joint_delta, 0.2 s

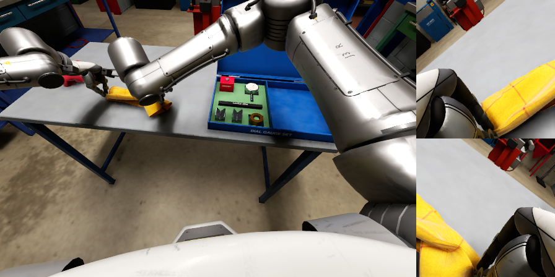R joints 102 23 -93 105 66 -88 126, 613 101 878, 0 0 -100, 95 -33 0, 0, tips 17 42 134, 18 56 134, 7 49 67, -11 46 60. L joints 82 79 -89 110 71 -42 41, 688 329 877, 0 0 -100, -94 33 0, 0, tips 17 -43 133, 18 -58 134, 7 -48 68, -12 -47 60. Torso joints 581. Base. Head -8 54. Camera 128 -7 1270, 58 -8 -81, -14 -99 0

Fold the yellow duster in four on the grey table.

R488482495526490485541500t504534483i506471484m500500500r500499500 L473528491539458520528500t504468484i506529484m500500500r500500500 B500500500 E499499
